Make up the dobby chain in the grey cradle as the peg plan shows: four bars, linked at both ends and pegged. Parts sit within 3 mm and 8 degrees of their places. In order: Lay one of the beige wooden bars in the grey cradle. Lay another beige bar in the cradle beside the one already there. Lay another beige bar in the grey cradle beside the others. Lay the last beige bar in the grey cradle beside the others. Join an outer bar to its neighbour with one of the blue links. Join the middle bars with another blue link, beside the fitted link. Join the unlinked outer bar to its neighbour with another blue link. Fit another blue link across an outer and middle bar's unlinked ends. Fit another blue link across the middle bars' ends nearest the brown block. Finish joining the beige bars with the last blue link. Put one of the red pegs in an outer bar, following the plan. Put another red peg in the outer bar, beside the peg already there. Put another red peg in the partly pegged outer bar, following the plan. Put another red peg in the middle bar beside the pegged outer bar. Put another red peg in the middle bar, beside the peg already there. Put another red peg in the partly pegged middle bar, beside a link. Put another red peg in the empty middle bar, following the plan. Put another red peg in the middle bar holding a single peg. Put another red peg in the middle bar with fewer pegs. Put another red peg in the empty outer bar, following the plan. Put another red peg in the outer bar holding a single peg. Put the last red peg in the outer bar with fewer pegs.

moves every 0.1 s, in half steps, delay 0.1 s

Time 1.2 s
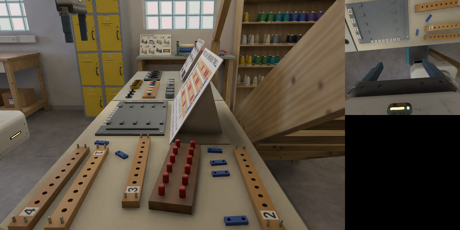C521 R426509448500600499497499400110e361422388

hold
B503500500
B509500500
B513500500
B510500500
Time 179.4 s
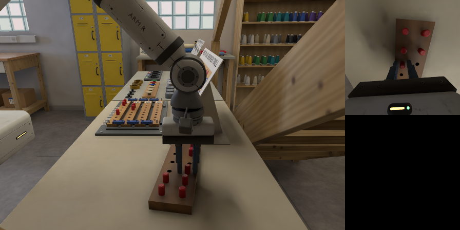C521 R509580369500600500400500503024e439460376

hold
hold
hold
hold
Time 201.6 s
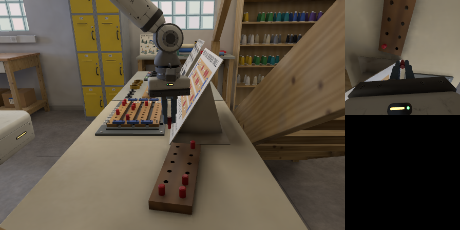C521 R497565412500600500401500485012e425448397

R458500601502510501500
R460500603502510501500
R460500603502508501500
R459500604502508501500
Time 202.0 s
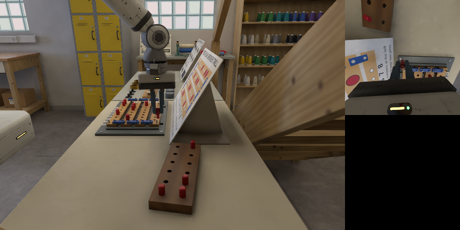C521 R488565433500600500400500491012e421446407

R460500603500508500500
R460500603500508500500
R460504603502508501500
R462510599502508501500
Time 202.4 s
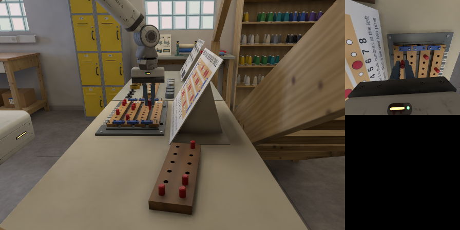C521 R480565455500600499400500497012e417448418

R469522581501508498500
R477530560501506498500
R489530532
R497524510
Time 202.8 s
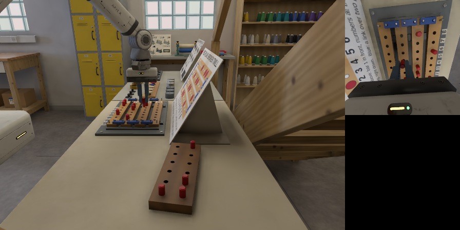C521 R473569472501600499400501503012e415452427

R498516499
R500506497
R500502500
hold
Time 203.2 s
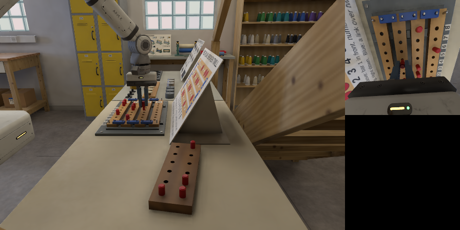C521 R472573474500600500400500503012e416454429

R500500500
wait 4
R500502500
R500506500
R500510500
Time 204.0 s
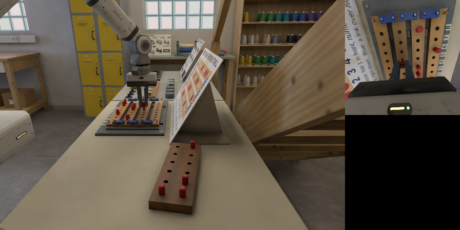C521 R473573474501600500400501503012e417454429

R500512500
R500512500
R500510500
R498512499
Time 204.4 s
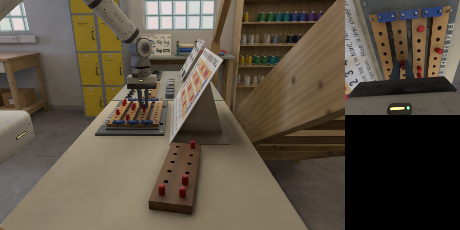C521 R473576474500600500400500503012e417455430

R500512500
R500510500
R500510500
R500508500
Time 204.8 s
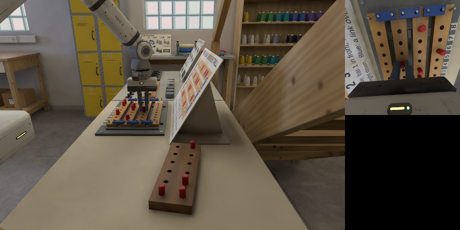C521 R473578474500600500400500503012e418456430

R500504500
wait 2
R500502500500500500514
R500502500500500500510
hold
